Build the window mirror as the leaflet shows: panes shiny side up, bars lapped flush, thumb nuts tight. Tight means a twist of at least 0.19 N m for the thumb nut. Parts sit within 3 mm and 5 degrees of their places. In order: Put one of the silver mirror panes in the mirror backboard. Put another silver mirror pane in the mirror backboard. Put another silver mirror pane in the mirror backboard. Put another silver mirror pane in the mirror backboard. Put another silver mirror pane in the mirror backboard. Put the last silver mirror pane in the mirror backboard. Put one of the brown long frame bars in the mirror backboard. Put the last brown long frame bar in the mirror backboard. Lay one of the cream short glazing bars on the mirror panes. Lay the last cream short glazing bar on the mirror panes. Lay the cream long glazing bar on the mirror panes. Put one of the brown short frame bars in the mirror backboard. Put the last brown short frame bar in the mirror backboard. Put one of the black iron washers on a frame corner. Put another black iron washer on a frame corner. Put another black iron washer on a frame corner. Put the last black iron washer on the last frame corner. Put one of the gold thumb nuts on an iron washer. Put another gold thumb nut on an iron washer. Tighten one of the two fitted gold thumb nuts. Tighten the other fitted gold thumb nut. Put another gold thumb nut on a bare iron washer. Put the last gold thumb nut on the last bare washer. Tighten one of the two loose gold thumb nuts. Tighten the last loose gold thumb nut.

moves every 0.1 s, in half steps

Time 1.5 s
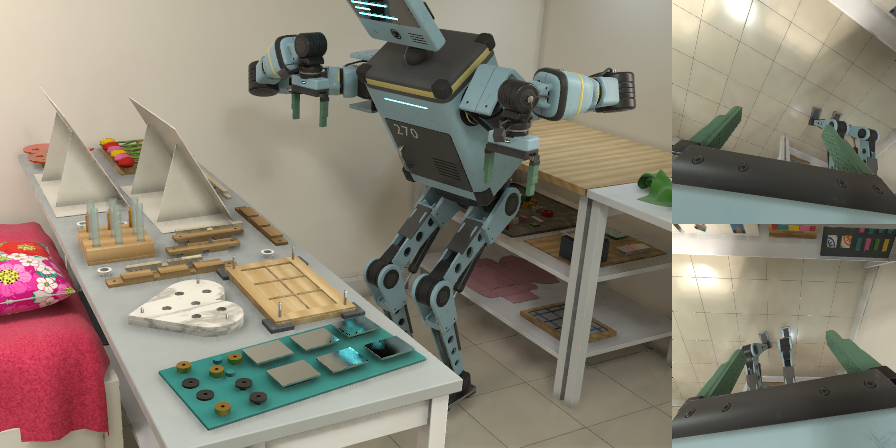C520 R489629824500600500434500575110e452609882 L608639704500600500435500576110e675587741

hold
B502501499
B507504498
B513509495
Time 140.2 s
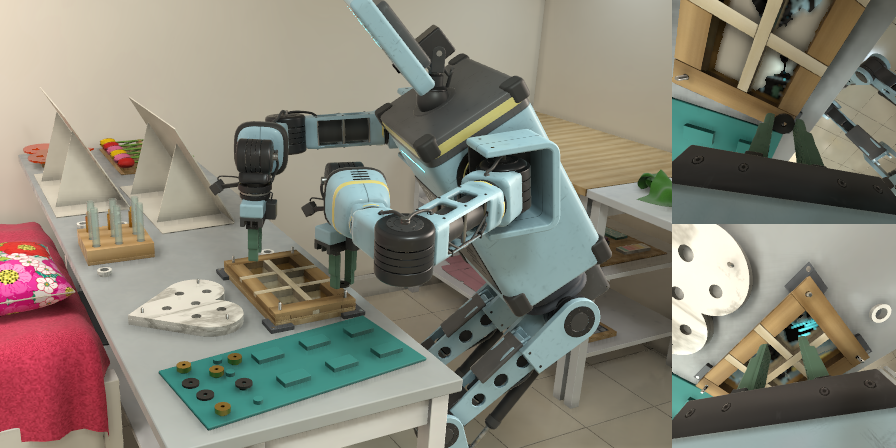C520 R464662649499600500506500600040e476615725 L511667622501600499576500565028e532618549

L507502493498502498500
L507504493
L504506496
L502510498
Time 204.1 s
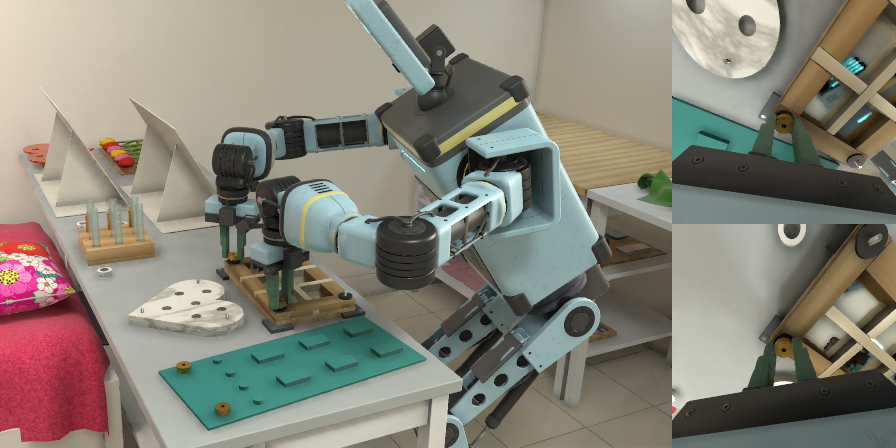C520 R451668662499600500594501467023e476620735 L480670604501600500577500564023e533618548

R500500500498604500500 L500498502500606500500
R500500500498606500500 L500498502500606500500e498492500
R500500500500606500500 L500498502500606500500
R502500500500606500500 L500498502500604500500
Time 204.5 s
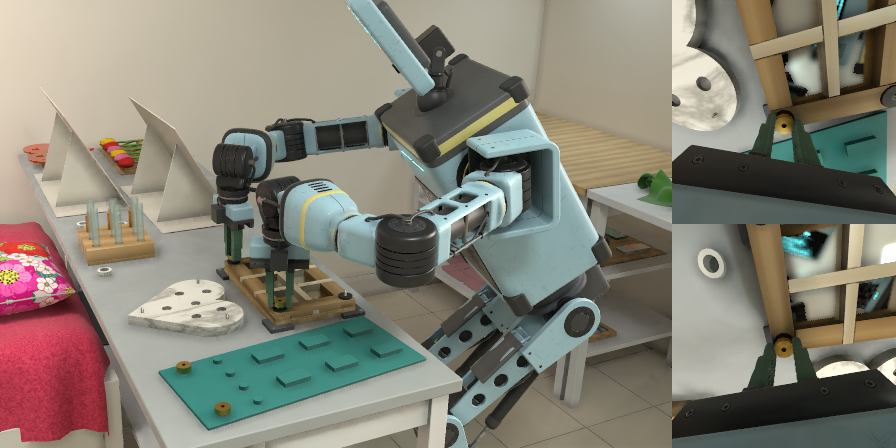C520 R451668662499600500542501409023e476622735 L480670604500600499599500489023e533618548

R502498500498606500500 L500498502500604500500e500494500
R502498500498604500500 L500498502500606500500
R500498500498604500500 L502498502500606500500
R500498500498606500500 L502498502500606500500e496494502
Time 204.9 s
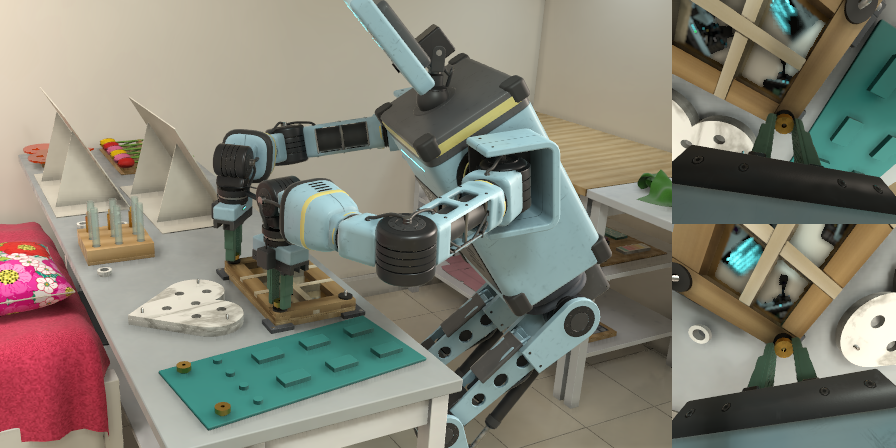C520 R451668662498600500463500407023e477624735 L480670604500600499561500421023e533617548

R500498500498606500500 L502498502500606500500
R500498500498606500500 L500498502500606498500
R500498500498606500500 L500498502500606498500
R500498500498604500500 L500498500500604500500e500492500
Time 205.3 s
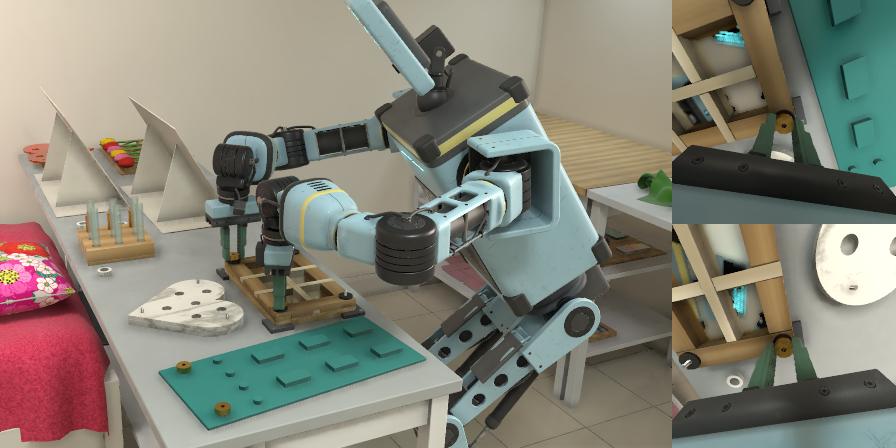C520 R451668662499600500407499462023e477627734 L480670605501600499485500401023e532617548

R500498500498598500500 L500498500500598500500
R500498500498562500500 L500498500500560500500
L500498500500520500500
R500498500500502500500
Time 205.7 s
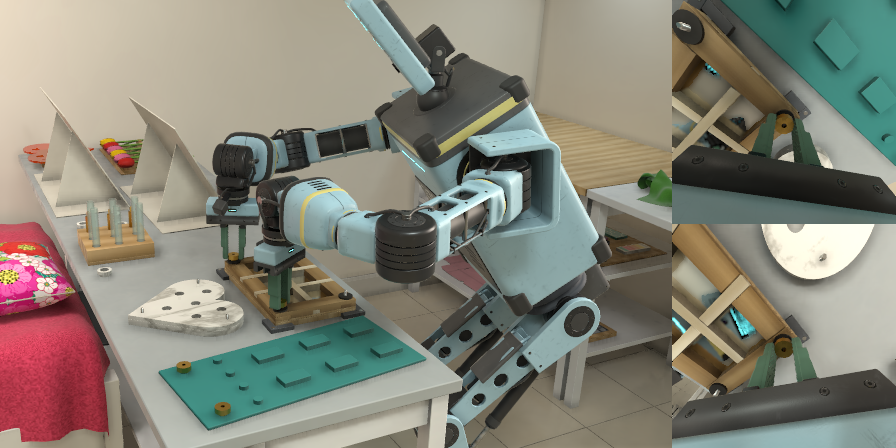C520 R451668662499600500400499499023e478628734 L480670605500600499450500413023e532616548

hold
R500498500500492500515 L500498500500492500514
R500498500500456500512 L500498500500456500512
R500500500500416500500 L502498500500416500500e500498500
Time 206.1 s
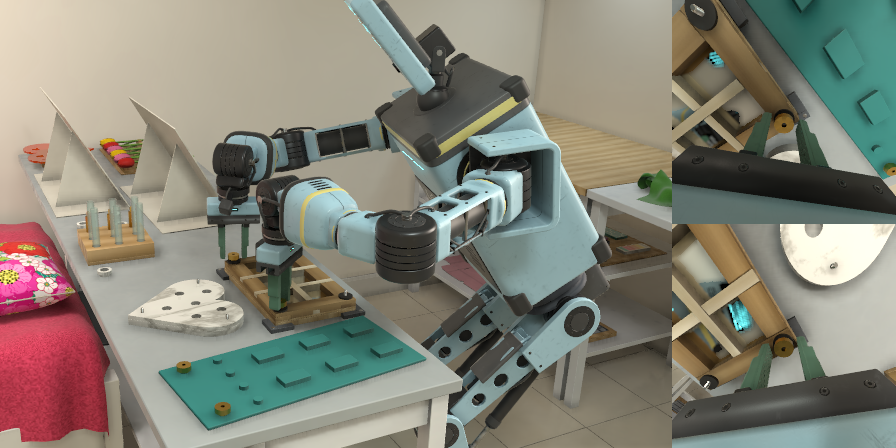C520 R451668662499600500403499475035e478628734 L480670605500600499472500404035e532616548

R500502500502398500500 L502500500500398500500
R500500500502394500500 L500500500500394502500
R500500500500394500500 L500502500500394500500
R500500500500396500500 L500500500500396500500e500502500
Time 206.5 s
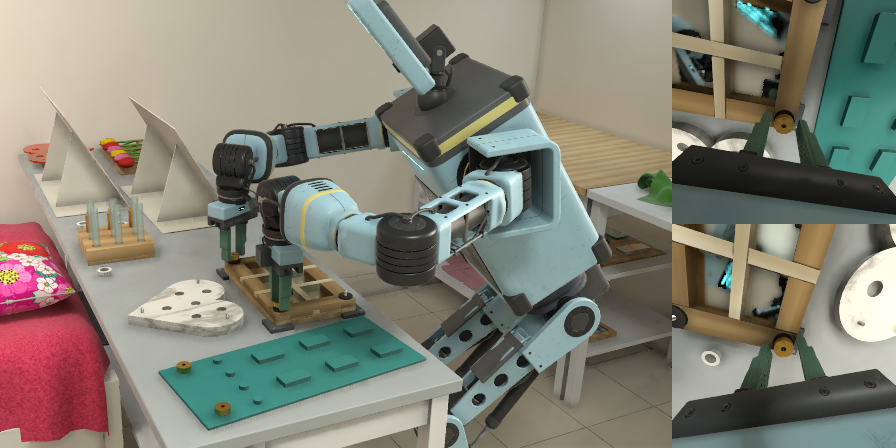C520 R451668662499600500451499413035e477625734 L480670605500600500550499413035e533617548

R502500500500394500500 L500500500500396500500
R500500500500394500500 L500500500500394500500e502498498
R500500500500396500500 L500500500500394500500
R500500500500396500500 L500500500500396500500
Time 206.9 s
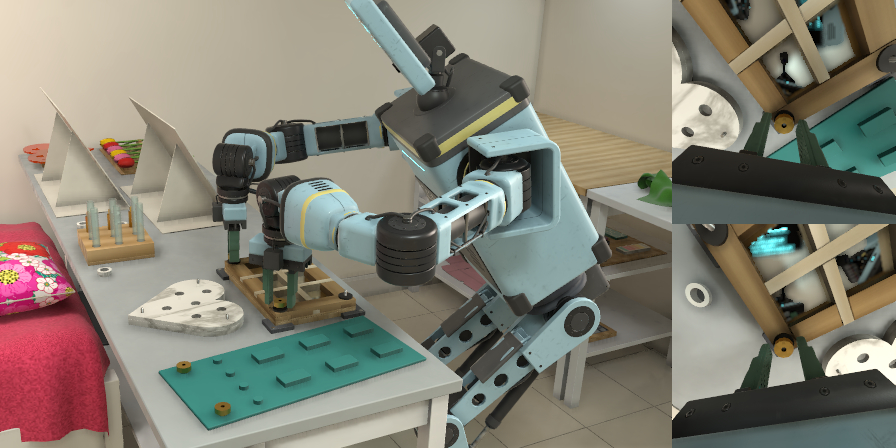C520 R451668662499600499528500404035e477623735 L480670605500600500597500475035e533617548

R500500500500394500500 L500500500500396500500
R500500500500394502500 L500500500500394500500e500502500
R500500500500396502500 L500500500500394500500
R500500500502396500500 L500500500500394500500
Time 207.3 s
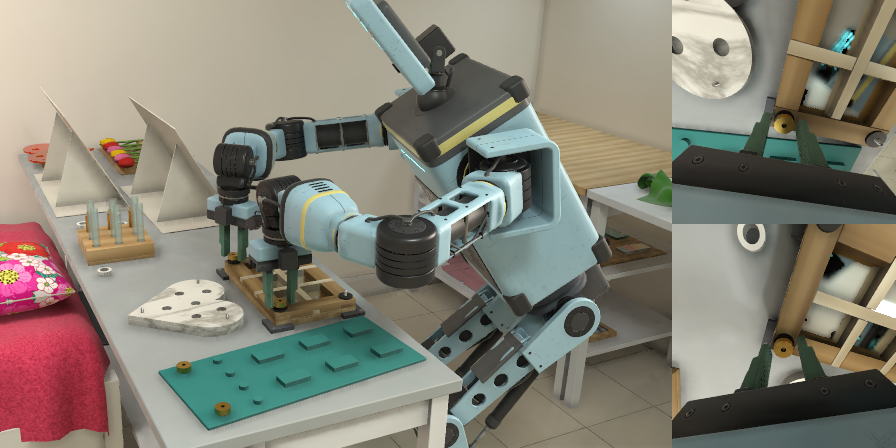C520 R451668662499600499589501454035e476621735 L480670605500600499585500553035e533618548

R500500500502394500500 L500500500500396500500e500502500
R500500500500394500500 L500500500500396500500
R500500500500396500500 L500500500500394500500
R500500500500396500500 L500500500500394500500e500502500
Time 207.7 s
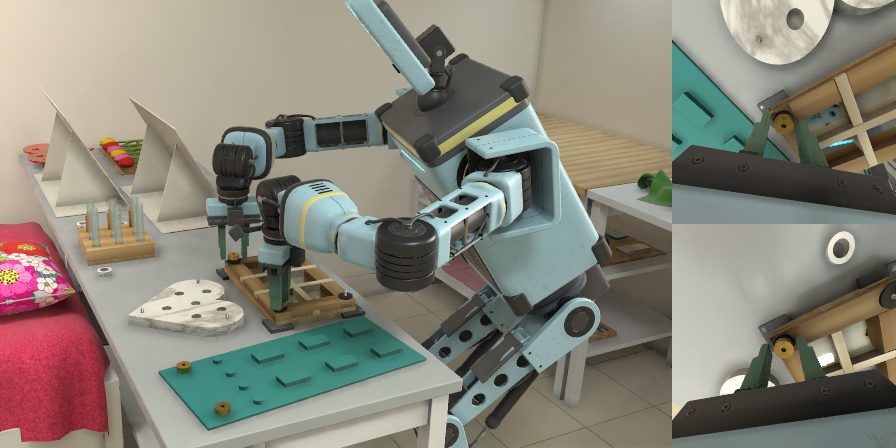C520 R451668662499600500595501532035e476619735 L480670605501600500520500598035e533619548

R500500500500394500500 L500500500500396500500
R500500500502394500500 L500500500500396500500
R500500500502394500500 L500502500500394500500e500502500
R500500500500394500500 L500500500500394502500
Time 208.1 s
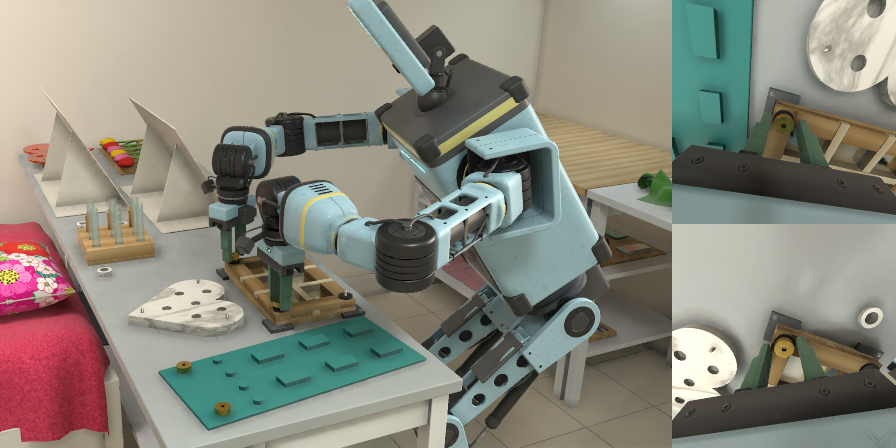C520 R451668662499600500551500586035e476618735 L480670605501600500452501588035e533620549

R500500500500396500500 L500498500500394502500
R500500500500396500500 L500500500500394500500
R500500500502394500500 L500500500500396500500e498500502
R500500500502394500500 L500500500500396500500
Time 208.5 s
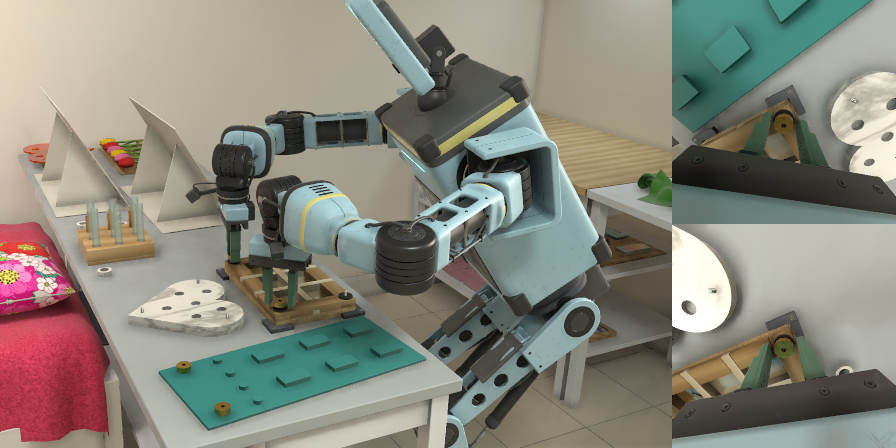C520 R451668662499600501463499593035e476617735 L480670605500600499401500517035e533621549

R500498500500396500500 L500500500500394500500
R500500500500410500465 L500502500500410500465
R500500500500484500500 L500500500500484500500
R500500500500564500500 L500500500500564500500e500490498
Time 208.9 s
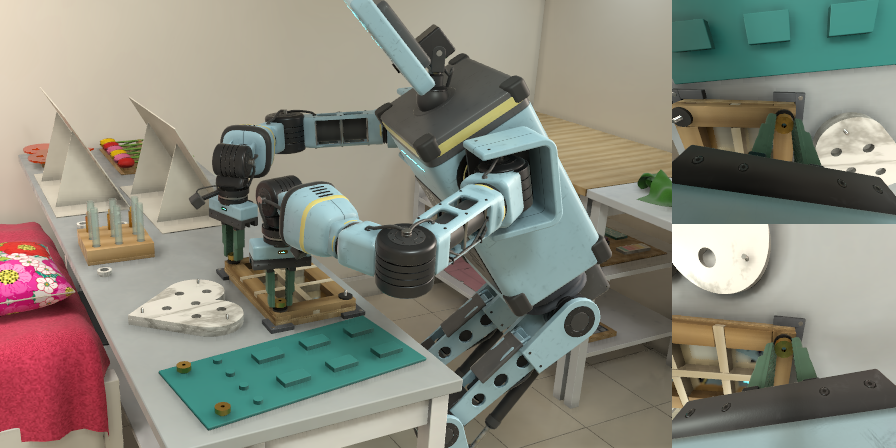C520 R451668662499600500435499576023e476616735 L480670605501600499401500483023e533622549

R500500500500598500500 L500500500500600500500
R500500500498606500500 L500500500500606500500
R500500500498606500500 L500500500500606500500
R500500500500606500500 L500500500500604500500e502494498
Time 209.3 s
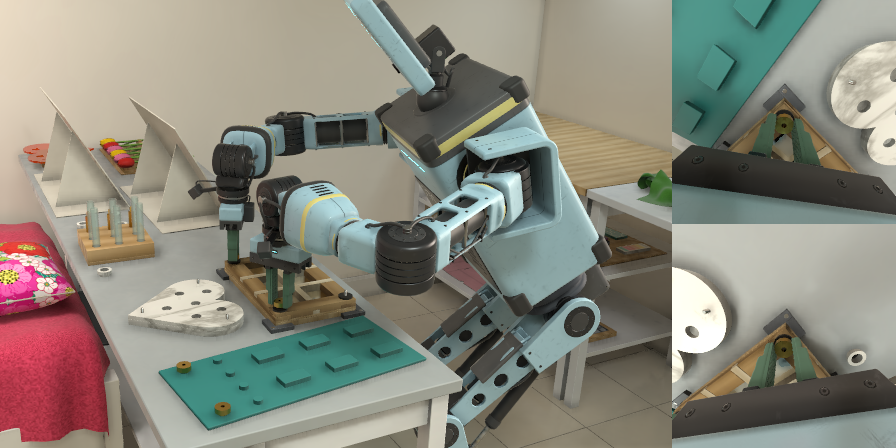C520 R451668662499600500509500600023e476617735 L480670605500600499419501559023e533621549

R500500500500606500500 L500500500500604500500
R500500500498604500500 L500500500500606500500
R500500500498604500500 L500500500500606498500e498492500
R500500500498606500500e500500504 L500500500500606498500
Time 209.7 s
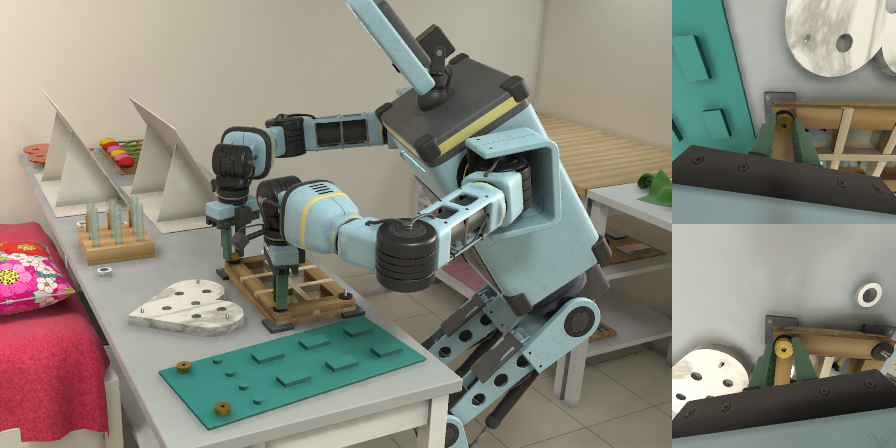C520 R451668662499600500578500562023e476619735 L480670605500600500487500599023e533620548

R500500500498606500500 L500500500500606500500
R500500500498606500500 L500500500500604500500
R500498500498606500500 L500500500500604500500
R500498500500604500500 L500500500500606500500e498492500
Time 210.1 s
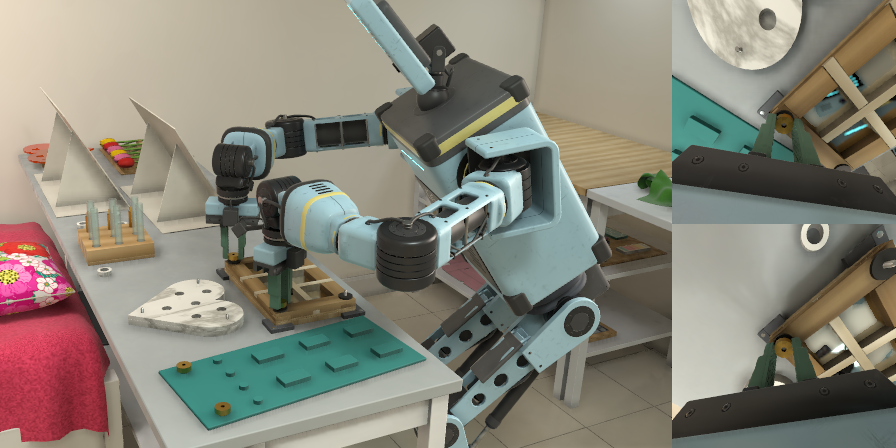C520 R451668662499600500600501496023e476619735 L480670604500600500554500584023e533619548

R500498500500604500500 L500498500500606500500
R500498500498606500500 L500498500500606500500
R500498500498606500500 L500498502500606500500
R500498500500606500500 L500498502500604500500e496492502
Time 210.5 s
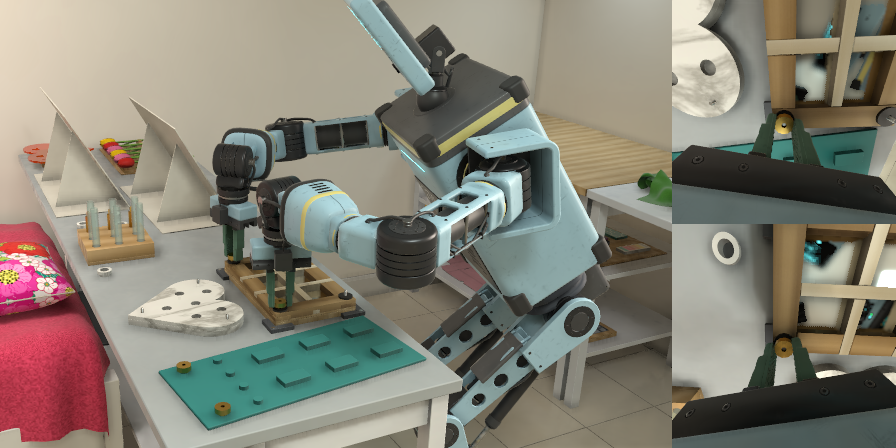C520 R451668662499600500559500419023e476621735 L480670604500600500600500509023e533618548

R500498500500606500500 L500498502500604500500
R500498500498606500500 L500498500498606500500
R500498500498604500500 L500498500498606500500
R500498500500604500500 L500498502500606500500e496492502
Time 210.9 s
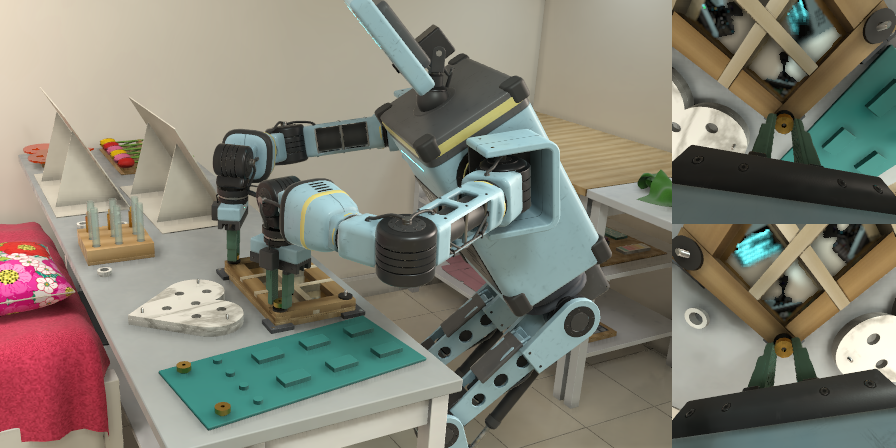C520 R451668662499600500483500401023e477624735 L480670604500600499576500435023e533617548

R500498500500606500500e502504498 L500498500500606498500
R500498500498606500500 L500498500500606498500
R500498500498606500500 L500498500500604500500
R500498500498606500500 L502498500500604500500
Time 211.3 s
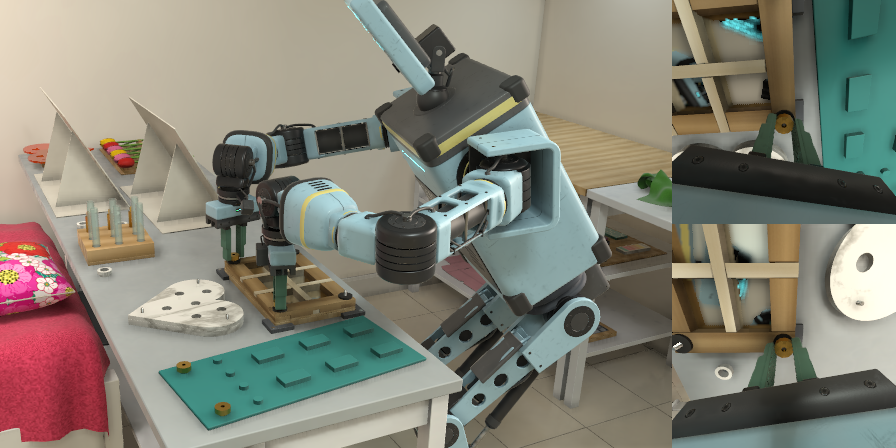C520 R451668662499600500423499437023e477625734 L480670604500600500515500401023e533616548

R500498500498604500500 L502498500500606500500e502494498
R500498500500598500500 L502498500500598500500
R500498500500562500500 L500498500500560500500
L500498500500522500500
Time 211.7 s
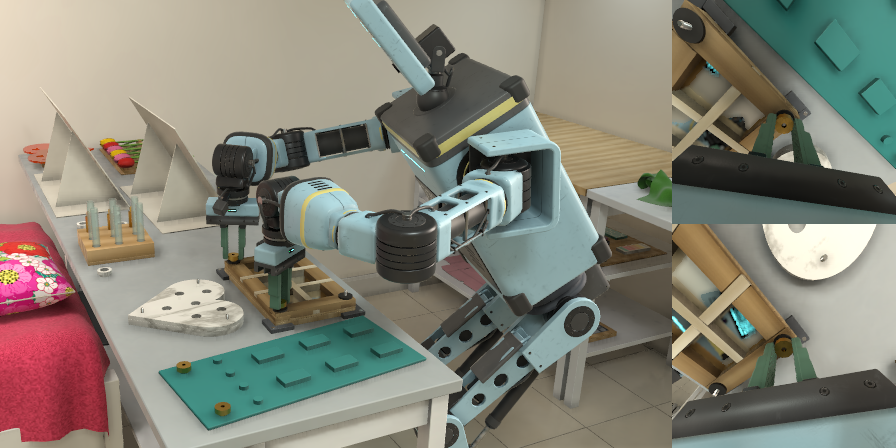C520 R451668662499600500400499499023e478628733 L480670605500600500450500413023e533616548

hold
hold
R500498500500456500514 L500498500500454500514
R500498500500410500512 L500498500500410500512e500500500
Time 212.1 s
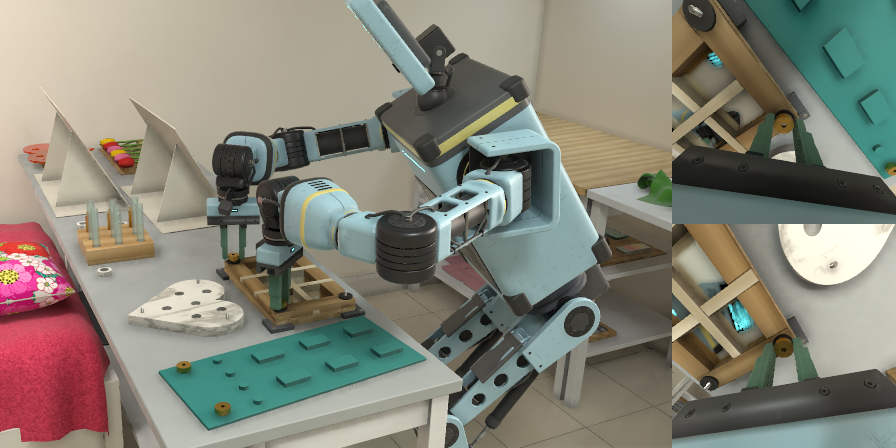C520 R451668662499600500401499485025e478627734 L480670604500600500462500407027e533616548

R500498500500396500500 L500498500500396500500
R500502500500394500500 L500500500500394500500
R500502500500394500500 L500502500500394500500e500502500
R500500500500394500500 L500500500500394500500
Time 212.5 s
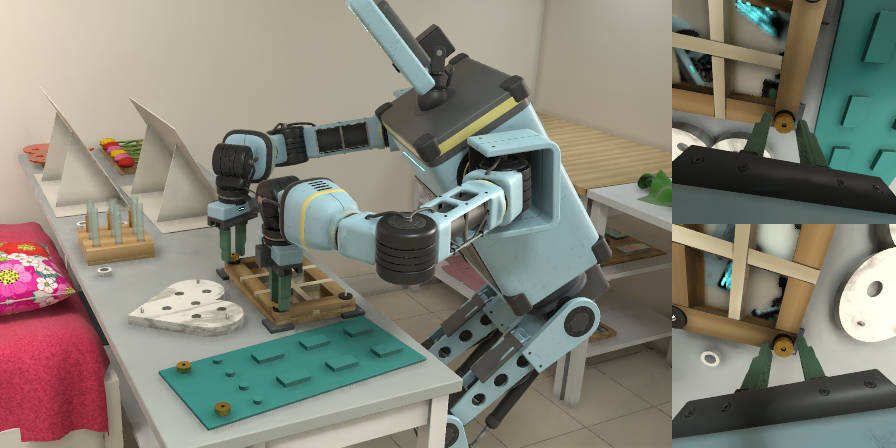C520 R451668662499600500451499413035e477625735 L480670604500600500550499413035e533616548

R502500500502394502500 L502500500500394500500
R502500500502396502500 L502500500500396500500e500502500
R500500500500396500500 L500500500500396500500
R498500500500396500500 L500500500500394500500
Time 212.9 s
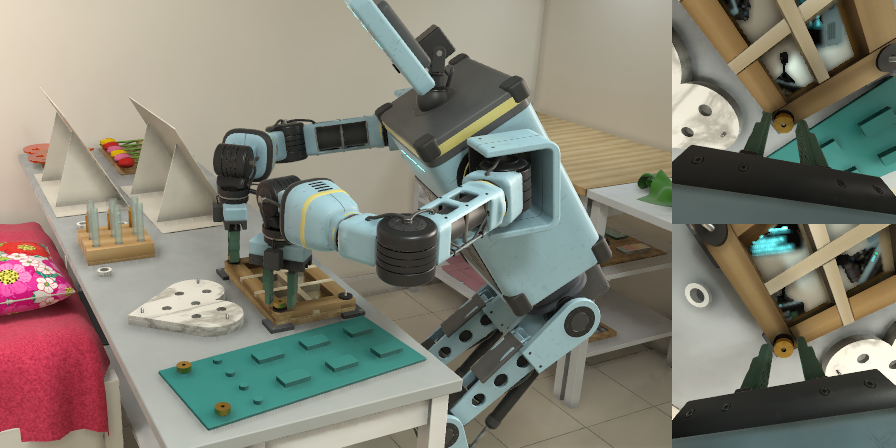C520 R451668662498600500528500404035e477622735 L480670604500600500597500476035e533617548

R498500500500394500500 L500500500500394500500e498500502
R500500500502394500500 L500500500500396500500
R500498500502396500500 L500500502500396500500
R500498500500396500500 L500502502500394500500
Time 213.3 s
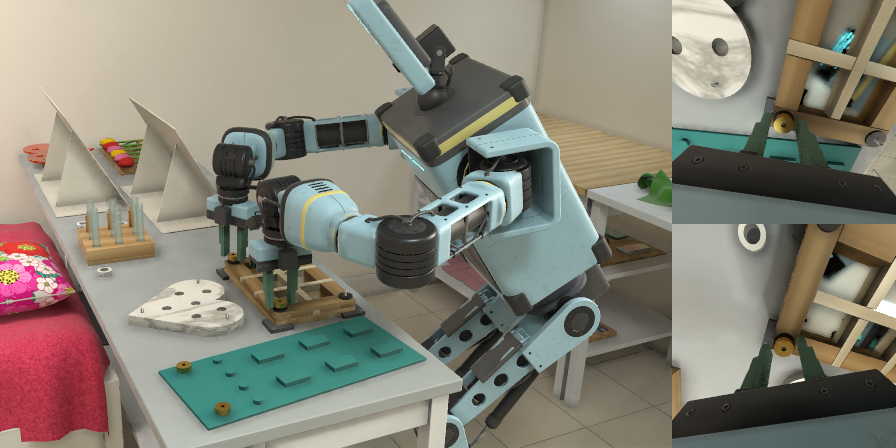C520 R451668662499600500589501454035e476620735 L480670605500600499585500553035e533618548

R500500500500394500500 L500500500500394500500e500500500
R502502500500394500500 L500500500500396500500
R502500500500394500500 L500500500500396500500
R500500500502396500500 L500500500500394500500
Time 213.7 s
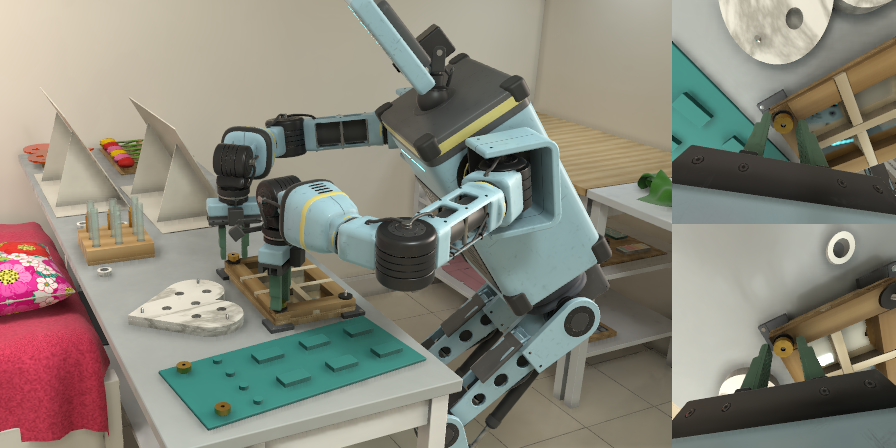C520 R451668662499600500594501533035e476619735 L480670605501600500521500598035e533619549

R498500500502396500500 L500500498500394500500e502500498
R500500500500394500500 L500500498500396502500
R500500500500394500500 L500498500500396502500
R500498500500394500500 L500500502500394500500
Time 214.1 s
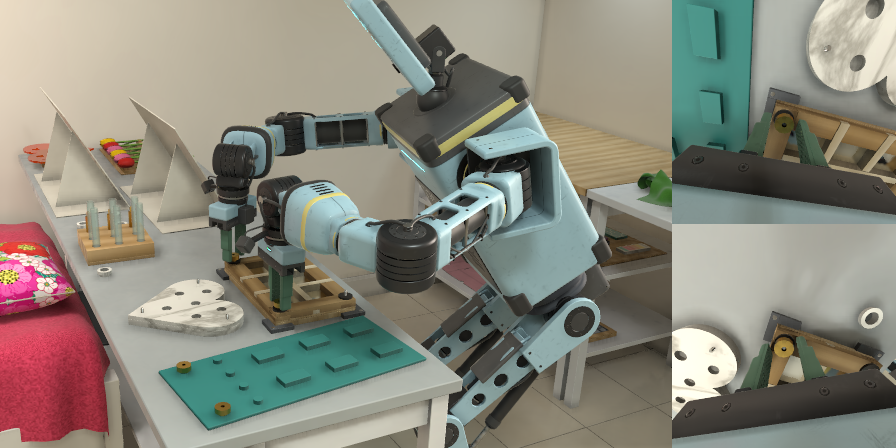C520 R451668662499600500542501591035e476618735 L480670605500600500444500583035e533620548

R500500500502396500500 L500500500500394500500e498500502
R500500500502396500500 L500500500500394500500
R500500500500394500500 L500500500500394500500
R500500500500394500500 L500502500500396500500
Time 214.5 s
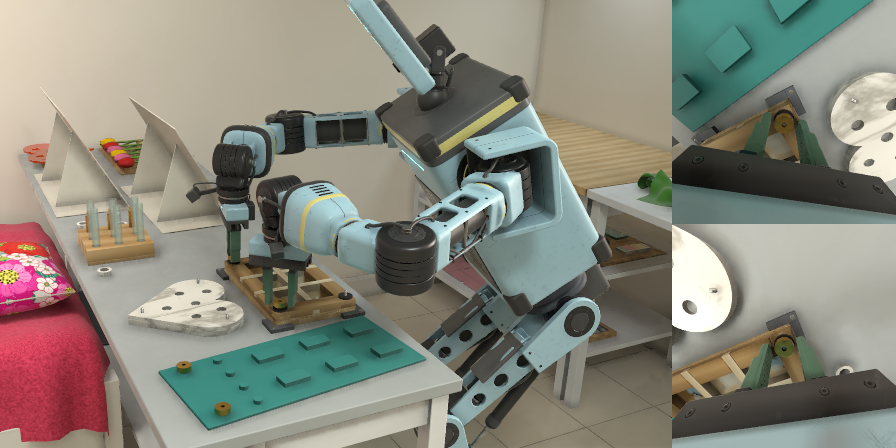C520 R451668662499600500463500593035e476616735 L480670605501600499401501516035e533621549

R500500500500396500500 L500500500500396502500e502502498
R500500500502410500465 L500500500500410502465
R500500502502482500500 L500500500500482500500
R500500500500560500500 L500500500500560500500
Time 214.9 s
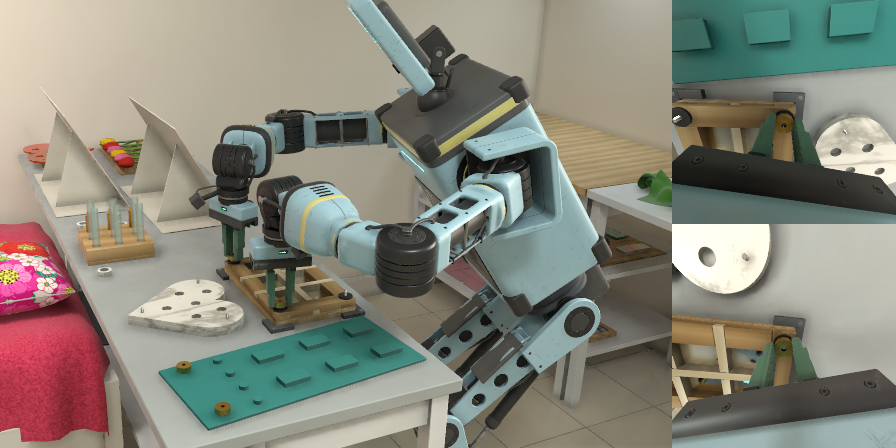C520 R451668662499600501434499575023e476616735 L480670605500600499402500482023e533622549

R500500500498594500500 L500500500500594500500e502492498
R500500500498600500500 L500500500500600498500
R500500500498602500500 L500500500500600498500
R500500500500602500500 L500500500500602500500
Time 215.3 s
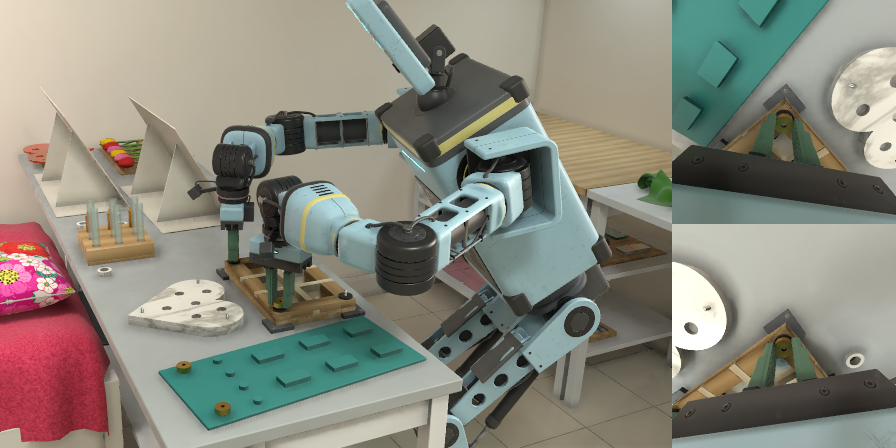C520 R451668662499600500505500600023e476617735 L480670605500600500416500555023e533621549

R500500500498600500500 L500500500500602500500e498490500
R500500500498600500500 L500500500500600498500
R500500500498600500500 L500500500500600498500
R500500500498600500500 L500500500500600500500
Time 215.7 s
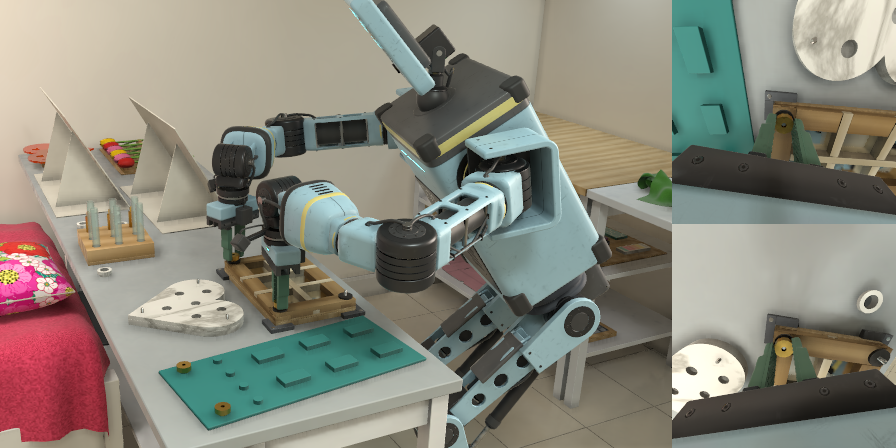C520 R451668662499600500573500569023e476618735 L480670605500600500478500598023e533620548

R500500500498600500500e500498502 L500500500500600500500e498492500
R500500500498600500500 L500500500500600500500
R500500500498602500500 L500498500500602500500
R500498500500602500500 L500498500500602500500
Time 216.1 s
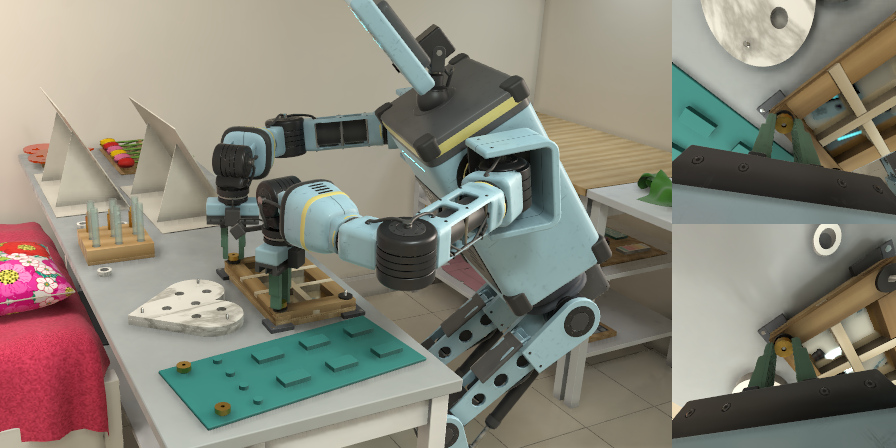C520 R451668662499600500600501498023e476619735 L480670604500600500553500585023e533619548

R500498500500600500500 L500498500500600500500e498492500
R500498500498592500500 L500498500500592500500
R500498500500558500500 L500498500500558500500
R500498500500520500500
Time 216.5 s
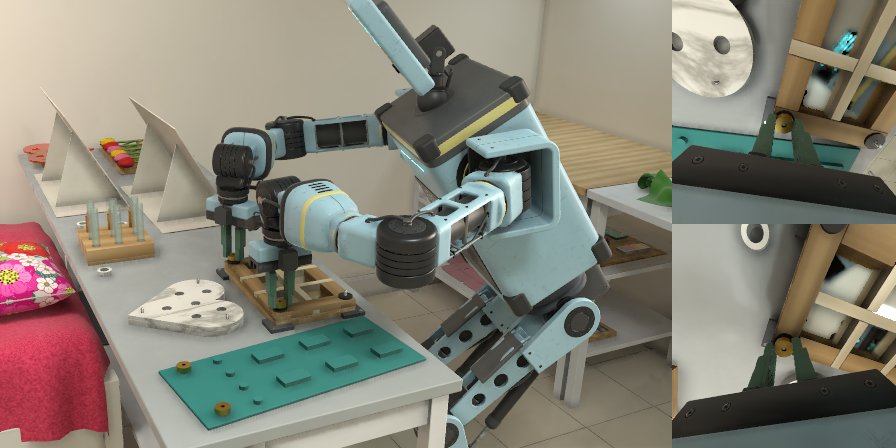C520 R451668662499600500585501448023e476620735 L480670604500600500589500546023e533618548

hold
hold
R500498500500526500500 L500498500500526500500
R500498500500550500500 L500498500500550500500
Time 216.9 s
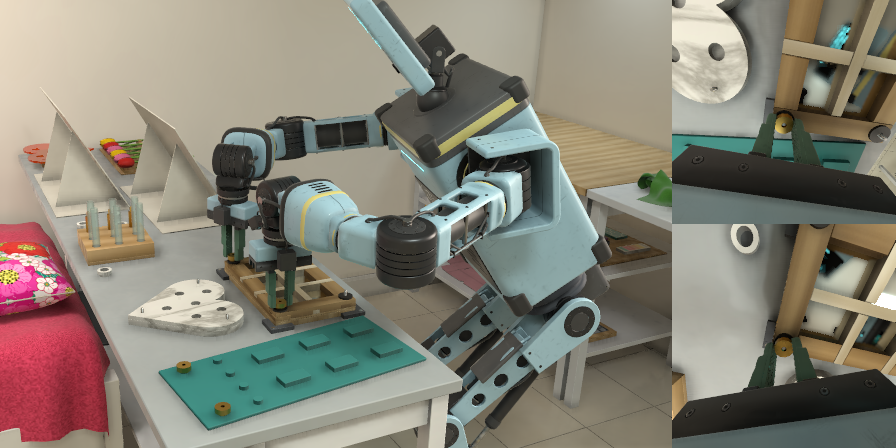C520 R451668662499600500577501436023e476620735 L480670604500600500594500533023e533618548

R500498500500558500500 L500498500500558500500
R500498500498558500500 L500498500500560500500e500494500
R500498500498558500500 L500498500500560500500
R500498500500560500500 L500498500500558500500
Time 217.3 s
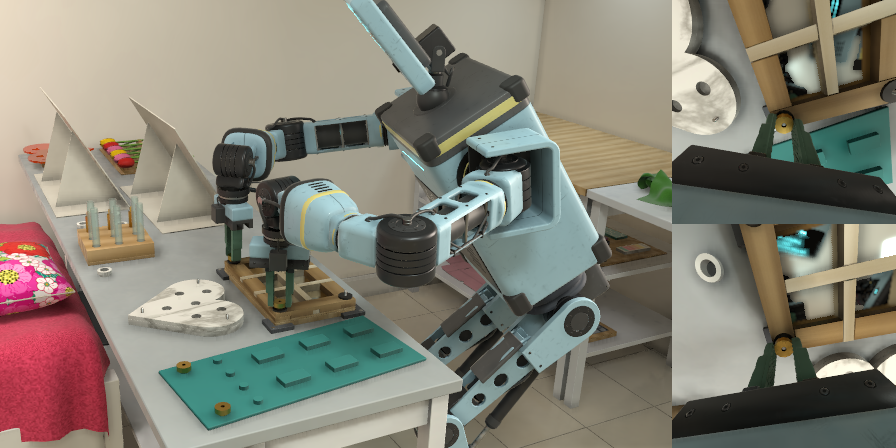C520 R451668662499600500541500409023e476621735 L480670604500600500599500488023e533618548

R500498500500560500500 L500498500500558500500
R500498500500558500500 L500498500498558500500
R500498500500558500500 L500498500498558500500e498492500
R500498500498560500500 L500498500500560500500
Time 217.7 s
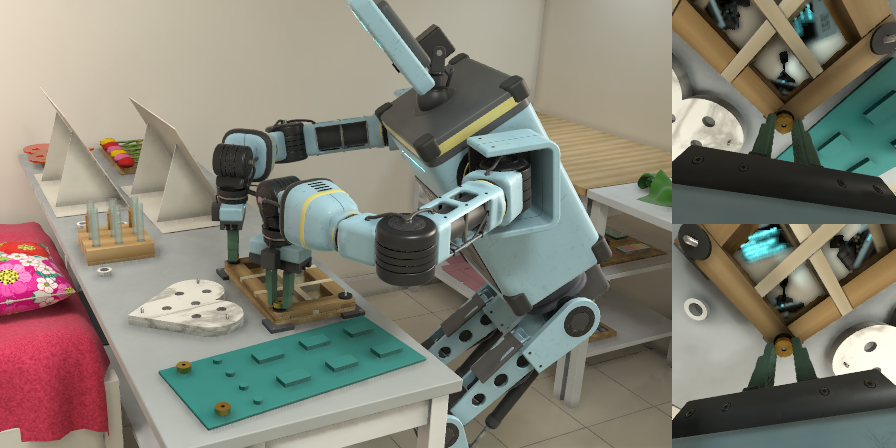C520 R451668662499600500503500400023e477622735 L480670604500600499587499451023e533617548

R500498500498560500500 L500498500500560500500
R500498500500558500500 L500498500500558500500
R500498500500558500500 L502498500500558500500
R500498500500558500500 L502498500500560500500
